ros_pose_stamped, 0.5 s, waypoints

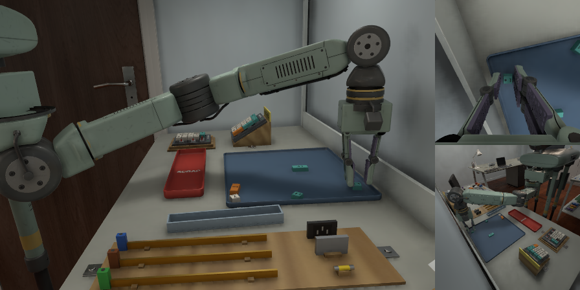R 871 -30 39, 1 0 -100, -96 29 -1, 23. Base. Camera 561 -579 288, 5 96 -29, 100 -7 -6
pose: {position: {x: 0.8710, y: -0.0303, z: 0.0388}, orientation: {x: -0.595, y: 0.804, z: -0.001, w: 0.003}}
gripper: {position: 0.0226}
base: {forward: 0.0000, left: 0.0000, turn_left: 0.000}

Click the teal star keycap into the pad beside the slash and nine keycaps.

pose: {position: {x: 0.8711, y: -0.0303, z: 0.0287}, orientation: {x: -0.589, y: 0.808, z: -0.002, w: 0.003}}
gripper: {position: 0.0000}
base: {forward: -0.0002, left: 0.0000, turn_left: 0.000}
